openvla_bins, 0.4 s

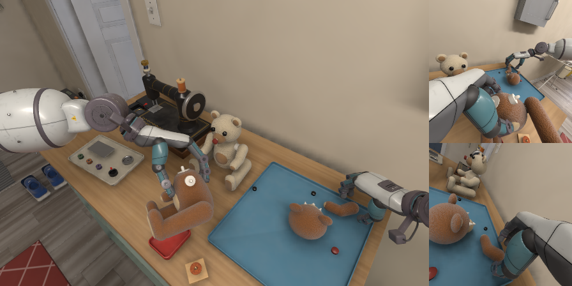R 389 172 697, 2 57 82, -27 -79 55, 53, tips 21 21 153, 30 95 155, 6 95 155. L -68 98 622, 33 94 3, -85 31 -42, 68, tips 27 -14 153, 32 -104 155, 4 -101 154. Base. Camera 678, -6 -73 -69

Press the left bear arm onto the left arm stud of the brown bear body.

129 137 141 130 128 128 85 128 134 128 128 122 128 128 123 128 128 128 128 128 128 128 115 128 128 128 128 128 128 128 128 128 128 128 128
